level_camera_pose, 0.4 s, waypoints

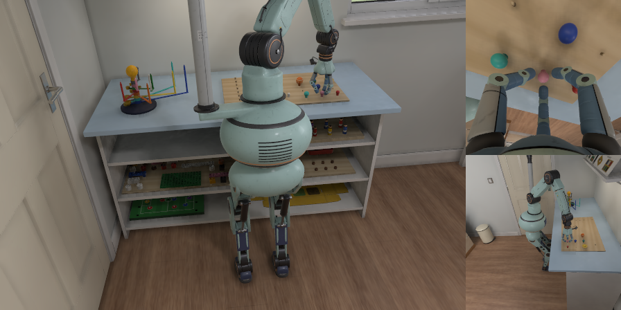R 389 716 1645, 0 100 0, 100 0 -2, 32, tips 0 -24 146, 21 12 147, -20 12 147. Base. Camera 1536, -3 54 84, 100 5 0
R597679661500600500600500498032t500500500i500500500m500500500 B500500500

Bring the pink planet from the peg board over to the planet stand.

R597681661500600500600500498030t500502500i498499500m502499500
